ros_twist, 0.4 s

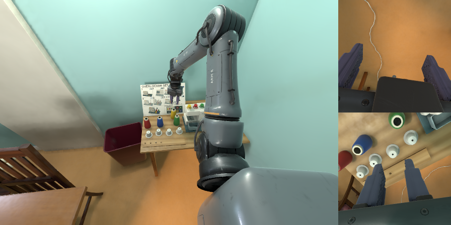R 171 -721 297, 0 0 -100, -98 22 0, 32. L 464 -7 9, 0 0 -100, 0 -100 0, 94. Base. Head -86 44. Camera 166 -82 803, 5 -72 -69, -100 -7 0

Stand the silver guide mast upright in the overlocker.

right_twist: {linear: {x: 0.000, y: 0.000, z: 0.000}, angular: {x: 0.00, y: 0.00, z: 0.00}}
right_gripper: {position: 0.032}
left_twist: {linear: {x: 0.000, y: 0.000, z: 0.000}, angular: {x: 0.00, y: 0.00, z: 0.00}}
left_gripper: {position: 0.094}
cmd_vel: {linear: {x: -0.009, y: -0.002}, angular: {z: -0.586}}
head: {pan: 0.00, tilt: 0.00}
